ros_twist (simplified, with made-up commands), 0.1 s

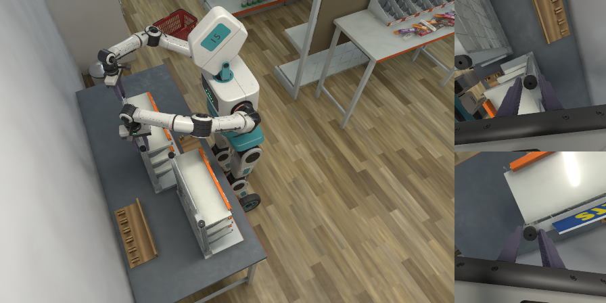R 549 -252 426, 0 0 -100, 51 86 0, 37. L 547 120 426, 1 0 -100, 97 -24 1, 37. Base. Camera 530 1062 1709, -22 -49 -84, -91 42 -1

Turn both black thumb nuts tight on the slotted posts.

right_twist: {linear: {x: 0.000, y: 0.000, z: 0.000}, angular: {x: -0.04, y: -0.02, z: 2.15}}
right_gripper: {position: 0.037}
left_twist: {linear: {x: -0.002, y: -0.003, z: -0.002}, angular: {x: -0.04, y: -0.01, z: 2.14}}
left_gripper: {position: 0.037}
cmd_vel: {linear: {x: 0.000, y: 0.000}, angular: {z: 0.00}}
